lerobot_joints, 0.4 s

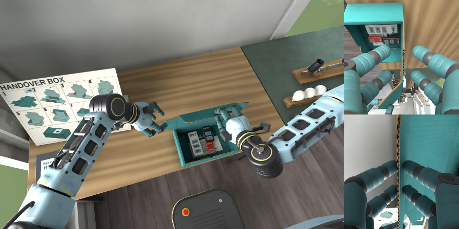R joints 71 21 -115 121 4 -96 -66, 436 -34 1044, 84 -1 -55, -55 0 -84, 2, tips 19 -10 131, 19 8 130, -19 8 131, -19 -10 131. L joints 47 54 -63 93 95 -63 -157, 483 177 1009, 4 -55 -83, 100 -2 6, 25, tips 19 21 131, 19 -21 131, -19 -21 131, -19 21 131. Torso joints 876. Base. Camera 231 214 1607, 40 -14 -91, -28 -96 2
{"right_j1.pos": 71.2, "right_j2.pos": 21.4, "right_j3.pos": -115.5, "right_j4.pos": 120.7, "right_j5.pos": 4.4, "right_j6.pos": -96.1, "right_j7.pos": -65.8, "right_grip.pos": 1, "right_thumb_x.pos": 18.7, "right_thumb_y.pos": -9.7, "right_thumb_z.pos": 130.7, "right_index_x.pos": 18.6, "right_index_y.pos": 8.1, "right_index_z.pos": 130.3, "right_middle_x.pos": -18.6, "right_middle_y.pos": 7.7, "right_middle_z.pos": 130.8, "right_ring_x.pos": -18.6, "right_ring_y.pos": -10.3, "right_ring_z.pos": 131.0, "left_j1.pos": 46.8, "left_j2.pos": 54.2, "left_j3.pos": -62.8, "left_j4.pos": 92.7, "left_j5.pos": 94.7, "left_j6.pos": -62.8, "left_j7.pos": -157.1, "left_grip.pos": 23, "left_thumb_x.pos": 18.5, "left_thumb_y.pos": 20.7, "left_thumb_z.pos": 131.0, "left_index_x.pos": 18.6, "left_index_y.pos": -21.0, "left_index_z.pos": 131.3, "left_middle_x.pos": -18.6, "left_middle_y.pos": -20.6, "left_middle_z.pos": 130.9, "left_ring_x.pos": -18.6, "left_ring_y.pos": 20.7, "left_ring_z.pos": 131.0, "t1.pos": 876.0, "forward.pos": 0.0, "left.pos": 0.0, "turn_left.pos": 0.0}

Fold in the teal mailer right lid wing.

{"right_j1.pos": 80.6, "right_j2.pos": 49.0, "right_j3.pos": -100.9, "right_j4.pos": 132.9, "right_j5.pos": 39.7, "right_j6.pos": -77.3, "right_j7.pos": -87.8, "right_grip.pos": 24, "right_thumb_x.pos": 18.7, "right_thumb_y.pos": -21.2, "right_thumb_z.pos": 130.6, "right_index_x.pos": 18.6, "right_index_y.pos": 22.1, "right_index_z.pos": 130.3, "right_middle_x.pos": -18.6, "right_middle_y.pos": 21.3, "right_middle_z.pos": 130.7, "right_ring_x.pos": -18.6, "right_ring_y.pos": -22.3, "right_ring_z.pos": 131.0, "left_j1.pos": 46.8, "left_j2.pos": 54.3, "left_j3.pos": -62.9, "left_j4.pos": 92.9, "left_j5.pos": 94.6, "left_j6.pos": -62.8, "left_j7.pos": -157.0, "left_grip.pos": 23, "left_thumb_x.pos": 18.5, "left_thumb_y.pos": 20.9, "left_thumb_z.pos": 131.0, "left_index_x.pos": 18.6, "left_index_y.pos": -21.4, "left_index_z.pos": 131.4, "left_middle_x.pos": -18.6, "left_middle_y.pos": -20.8, "left_middle_z.pos": 131.2, "left_ring_x.pos": -18.6, "left_ring_y.pos": 20.8, "left_ring_z.pos": 131.3, "t1.pos": 876.0, "forward.pos": -0.1, "left.pos": 0.0, "turn_left.pos": 0.0}
